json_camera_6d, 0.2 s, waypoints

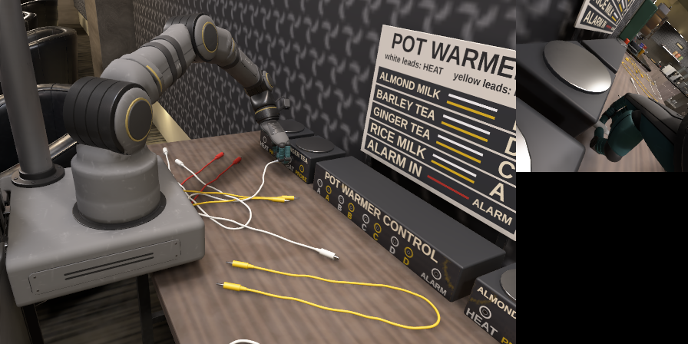R 62 -23 1081, 6 88 48, 37 43 -83, 1, tips 14 29 90, 15 47 92, 6 38 53. Base. Camera 1301, 5 -89 -45
{"arm": {"position": [0.062, -0.023, 1.081], "rotation": [0.928, -0.222, 0.298, 0.367, 0.426, -0.827], "gripper": 0.001, "thumb": [0.014, 0.029, 0.090], "index": [0.015, 0.047, 0.092], "middle": [0.006, 0.038, 0.053]}, "base": [0.000, 0.000, 0.000]}

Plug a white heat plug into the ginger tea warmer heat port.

{"arm": {"position": [0.070, -0.025, 1.086], "rotation": [0.928, -0.225, 0.298, 0.369, 0.427, -0.825], "gripper": 0.000, "thumb": [0.018, 0.044, 0.081], "index": [0.019, 0.031, 0.081], "middle": [0.006, 0.038, 0.053]}, "base": [0.000, 0.000, 0.000]}
